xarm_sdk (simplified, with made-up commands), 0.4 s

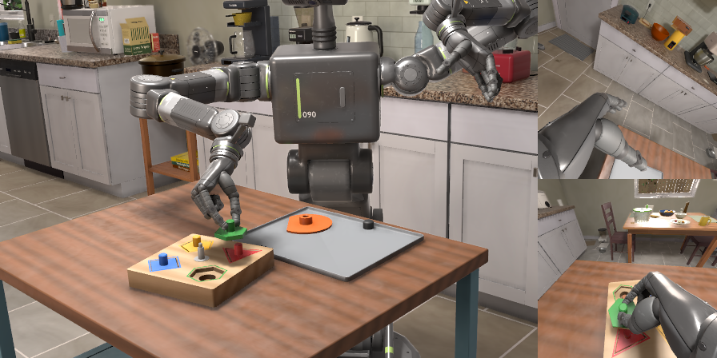R 660 -147 116, 43 42 -80, 70 -72 0, 6, tips 15 29 124, 16 56 126, 7 45 63, -10 42 56, -22 41 51. L 394 333 340, 79 -30 -53, -11 -93 36, 96, tips 15 12 123, 21 -106 124, 4 -106 125, -13 -107 122, -28 -104 102. Base. Camera 1944 170 595, -94 -17 -29, -16 99 -6
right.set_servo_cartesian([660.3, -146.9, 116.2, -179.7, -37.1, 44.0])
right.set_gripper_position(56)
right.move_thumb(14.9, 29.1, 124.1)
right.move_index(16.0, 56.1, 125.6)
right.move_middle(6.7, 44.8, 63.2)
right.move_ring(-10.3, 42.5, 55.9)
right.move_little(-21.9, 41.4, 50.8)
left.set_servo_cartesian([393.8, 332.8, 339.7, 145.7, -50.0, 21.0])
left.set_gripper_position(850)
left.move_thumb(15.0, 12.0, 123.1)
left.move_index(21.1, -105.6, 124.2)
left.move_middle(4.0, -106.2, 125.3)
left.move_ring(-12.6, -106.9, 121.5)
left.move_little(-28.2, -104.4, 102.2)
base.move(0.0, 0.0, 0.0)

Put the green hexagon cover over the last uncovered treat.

right.set_servo_cartesian([725.8, -178.7, 88.1, -180.0, -37.1, 40.5])
right.set_gripper_position(0)
right.move_thumb(15.9, 41.7, 120.5)
right.move_index(18.1, 44.1, 121.2)
right.move_middle(6.6, 44.8, 63.1)
right.move_ring(-10.5, 42.7, 55.8)
right.move_little(-21.2, 40.6, 51.2)
left.set_servo_cartesian([394.4, 332.9, 339.7, 145.7, -50.1, 20.9])
base.move(-0.1, 0.2, 0.0)
